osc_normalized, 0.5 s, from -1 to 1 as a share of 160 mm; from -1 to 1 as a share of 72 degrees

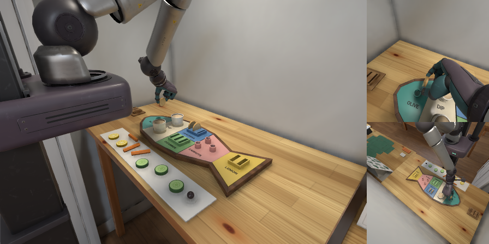R 460 268 126, -1 43 -90, 100 1 0, 19, tips 15 22 124, 15 69 125, 6 44 64, -10 43 56, -22 42 51. Base. Camera -48 -497 413, 58 70 -40, 76 -65 -2

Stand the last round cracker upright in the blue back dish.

[0.085, -0.719, 0.004, 0.060, 0.003, -0.005, 0.91, 0.000, 0.000, 0.000, 0.000, 0.000, 0.000, 0.000, 0.000, 0.000, 0.000, 0.000, 0.000, 0.000, 0.000, 0.000, 0.000, 0.000, 0.000]
